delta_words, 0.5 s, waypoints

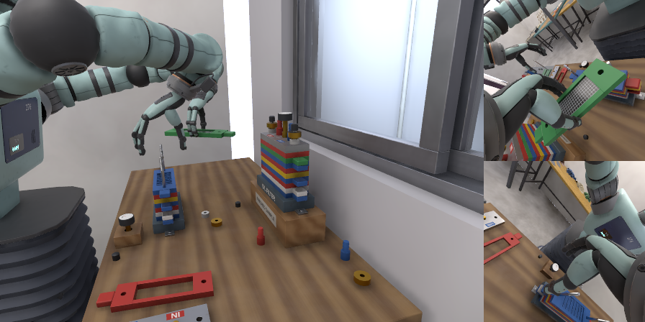R -173 138 595, 0 100 1, -97 1 -26, 71, tips 13 -2 104, 20 81 105, 6 81 105. L -132 149 835, 1 100 0, 28 0 96, 52, tips 13 -8 105, 20 -73 105, 6 -73 105. Base. Camera 1180, -1 28 96, 100 5 0

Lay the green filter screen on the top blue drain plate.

R right 0t500499500i500500500m500499500 L left 64 up 6 near 54 cw 40 close 15t501484498i499507500m500509499 B500500501
